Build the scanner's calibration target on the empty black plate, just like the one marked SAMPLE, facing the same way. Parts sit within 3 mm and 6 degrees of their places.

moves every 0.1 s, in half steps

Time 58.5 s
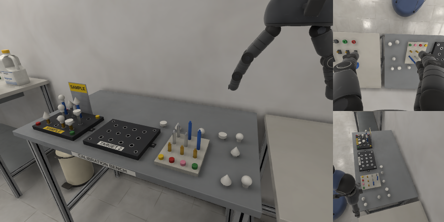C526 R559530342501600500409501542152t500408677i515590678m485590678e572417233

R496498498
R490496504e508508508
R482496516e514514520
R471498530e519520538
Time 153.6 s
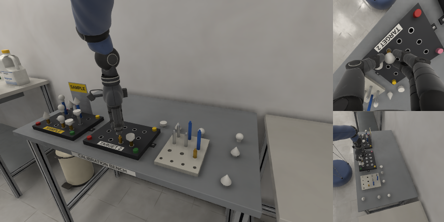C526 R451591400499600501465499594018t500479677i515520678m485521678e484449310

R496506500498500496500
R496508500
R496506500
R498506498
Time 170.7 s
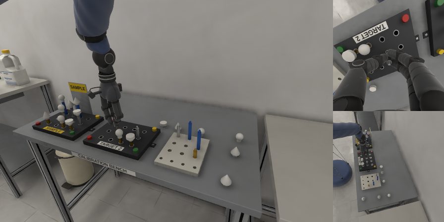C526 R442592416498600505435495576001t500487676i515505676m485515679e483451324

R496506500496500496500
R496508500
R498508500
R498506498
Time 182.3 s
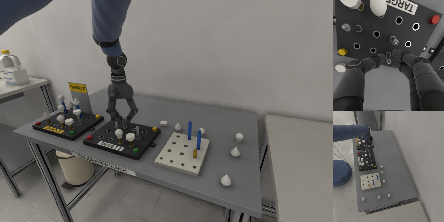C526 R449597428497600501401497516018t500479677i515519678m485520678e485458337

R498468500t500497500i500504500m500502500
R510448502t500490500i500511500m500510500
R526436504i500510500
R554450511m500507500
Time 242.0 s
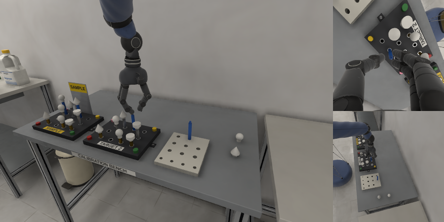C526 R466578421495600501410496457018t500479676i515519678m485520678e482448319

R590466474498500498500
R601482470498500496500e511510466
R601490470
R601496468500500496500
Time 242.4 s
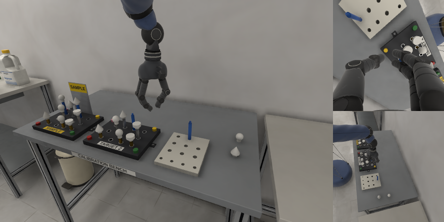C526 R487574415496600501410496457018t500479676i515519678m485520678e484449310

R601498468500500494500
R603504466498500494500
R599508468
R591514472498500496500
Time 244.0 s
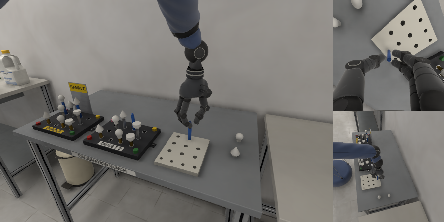C526 R523588404500600500410500457018t500479676i515519678m485520678e489457307

R496520498t500505500i500496500
R496510498m500496500
R496500500t500505500i500496500m500495500
Rt500505500i500496500
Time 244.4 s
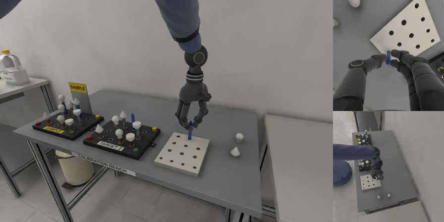C526 R523591404500600500410500457008t500485677i515514678m485515678e490460307

Rt500499500i500496500m500501500
Rt500499500i500496501m500501500
Ri500496500
Ri500495500
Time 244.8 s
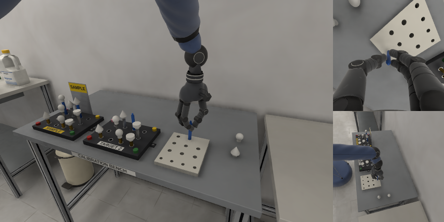C526 R523591404500600500410500457006t500484677i515510678m485516678e490460307

Rt500504499i500499499m500497499
Rt500507497i500498498m500494498
R498494500t500509497i500496498m500492498
R498480500m500492497
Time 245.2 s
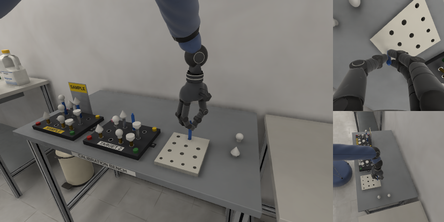C526 R523590404500600500410500457001t500488676i515506676m485516678e490460307

R494462500t500506498i500498499
R478442504i500499500m500491497
R458430511498498500500
R436432521498496500500
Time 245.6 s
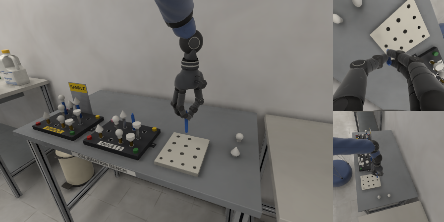C526 R517578406500600500410500456000t500488676i515504676m485516678e487454306

R417442529498494502500
R407454528
R405460530500496502500
R403462530500494504500
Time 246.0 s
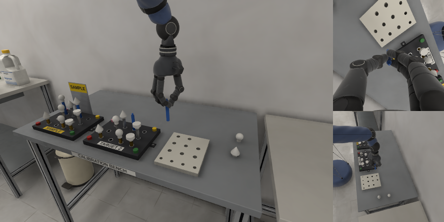C526 R497569413499600500412499452000t500488676i515504676m485516678e482446309

R401464530500494504500e486484526
R401466532500496502500e488486528
R403466532500496504500
R403466532500494504500e485486532
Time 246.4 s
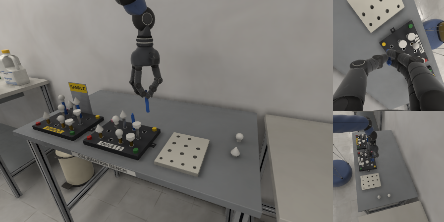C526 R476562420498600499414498449000t500488676i515504676m485516678e477441314

R401468532e499506532
R399472530500496504500e503510534
R403482530500494504500e493500540
R401502532500494504500e501514550
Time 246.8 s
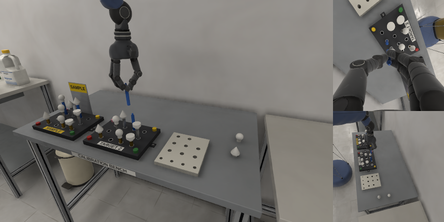C526 R455558428497600499416497446000t500488676i515504676m485516678e475439322

R405526530500496504500e517536556
R424554525500496504500e521544556
R444576517500496504500e517542554
R464584509500496504500e517544544
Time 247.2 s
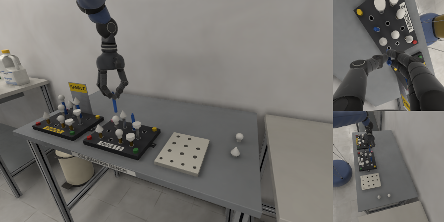C526 R440571433496600497418495443000t500488676i515504676m485516678e477446335

R478578504502496502500e519544532
R490562500502498502500
R496540498
R498520498
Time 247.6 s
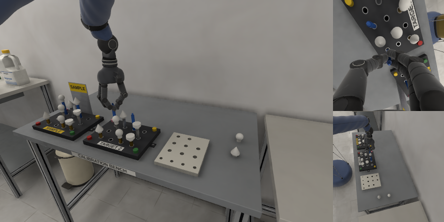C526 R438584433495600498419494442000t500488676i515504676m485516678e480452341

R498510498
hold
R496500500
hold
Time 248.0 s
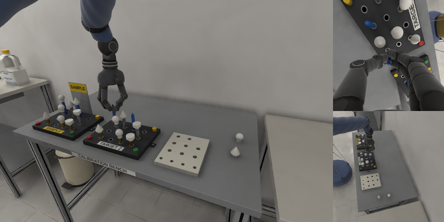C526 R438585433495600498419494442000t500488676i515504676m485516678e480453341

hold
hold
R496500496504500500500
R496504496508500498500
R496506496
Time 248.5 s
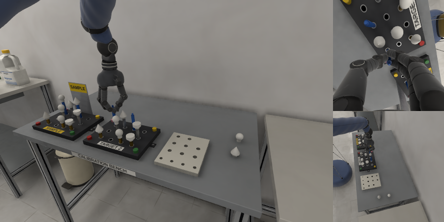C526 R438586433495600501419496442000t500488676i515504676m485516678e481454340

R498506498502500500500
R498508500
R498506500
R496504498
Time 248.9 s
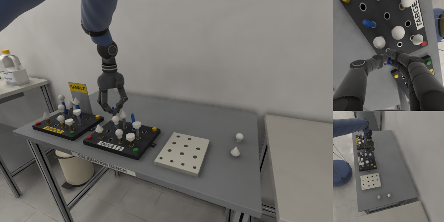C526 R438588433495600501419497442000t500488676i515504676m485516678e482455340

R496504498
R498506498
R498508500
R496506500
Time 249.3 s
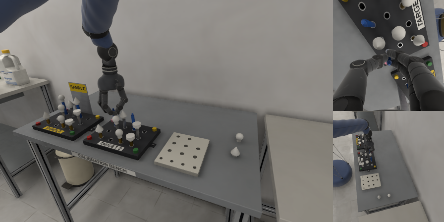C526 R438590433495600502419497442000t500488676i515504676m485516678e482456341

R496506498t500505498m500490496
hold
hold
hold
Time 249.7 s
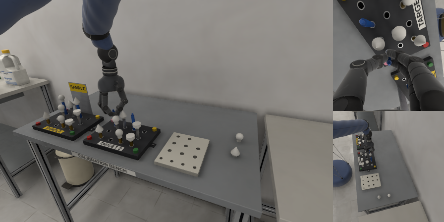C526 R438591433495600502419497442000t500488676i515504676m485515678e482456341

Rt500503499m500495498
Rt500501500m500499500
Rt500499500i500502500m500501500
Rt500497500i500503500m500502500
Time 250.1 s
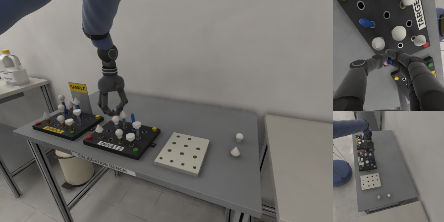C526 R438591433495600502419497442002t500486676i515505676m485517679e482456341

Rt500496499i500505500m500503499
Rt500493500i500511501m500506500
Ri500511501m500504499
Ri500509502m500500499
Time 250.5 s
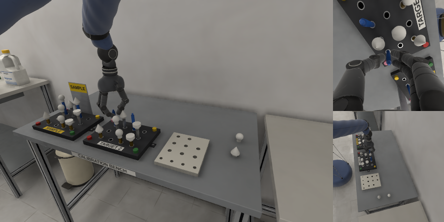C526 R438591433495600502419497442016t500480676i515516677m485522678e482456341

Rm500498500
Ri500503501
R498490500
R498474500
R506454496t500492500i500508500m500507500
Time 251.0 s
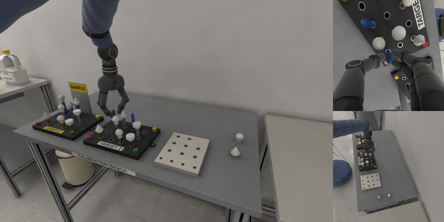C526 R438589433495600502419497442018t500479676i515519678m485520678e482455340

R522440488t500491500i500509500m500509500e505486462
R546442479e511492448
R575464469500500498500e517504440
R593486464e521516438
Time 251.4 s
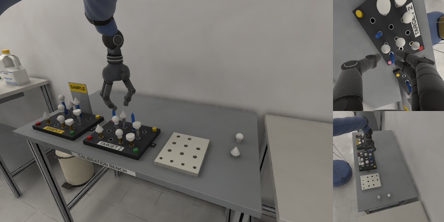C526 R449578428495600502419497442035t500470677i515528678m485528678e484453328

R597496462e523520442
R597502462498500496500e523522448
R595506462
R597508462
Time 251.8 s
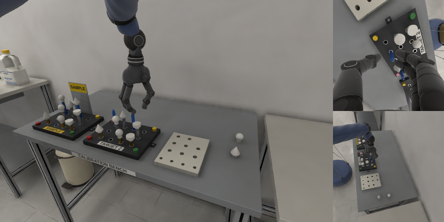C526 R471579420496600501419497442036t500470676i515528678m485529678e489457315

R595508460
R597510460
R597510462500500496500e515526464
R597510462498500494500e515526468
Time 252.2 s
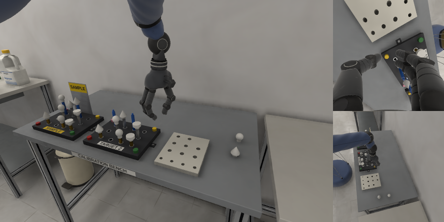C526 R492581411496600502419497442036t500470676i515528678m485529678e492462305

R597508462
R597508460
R597508460
R597508460500500496500
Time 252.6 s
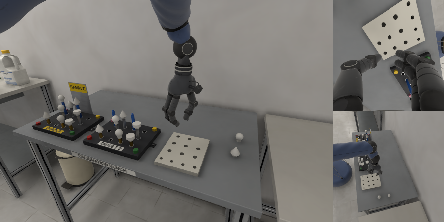C526 R514584402497600501419498442036t500470676i515528678m485529678e494466298

R597508462e510522488
R597508462e510522494
R597510460498500494500e508518502
R599510460
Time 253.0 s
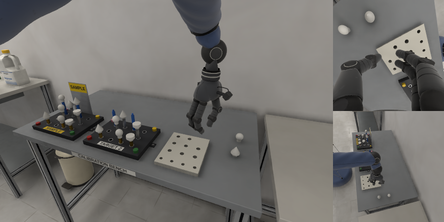C526 R536587394498600501419498442036t500470676i515528678m485529678e496470295

R597512462
R593518464
R583526465
R566526473
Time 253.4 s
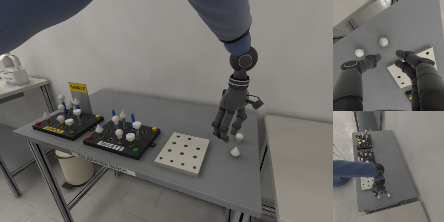C526 R556591386498600500419499442036t500470676i515528678m485529678e497473298

R542524481500500496500
R520518490
R504512496
R498506498
